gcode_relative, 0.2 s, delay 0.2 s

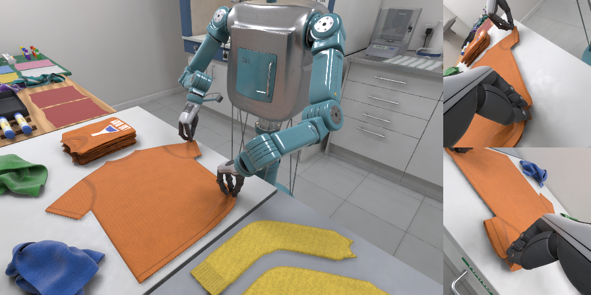R 436 -54 857, 0 0 -100, 98 22 0, 0, tips 14 42 124, 22 49 125, 3 49 125. L 522 255 838, 0 0 -100, -8 100 0, 3, tips 14 -33 126, 21 -50 125, 5 -52 126. Base. Camera 941 654 1364, -58 -61 -54, -72 69 0

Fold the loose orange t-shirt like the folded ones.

T1 G91 G1 X-5.9 Y0.3 Z0.0
T2 G91 G1 X-6.2 Y2.1 Z4.6 A0.0 B0.0 C0.0 S0.0
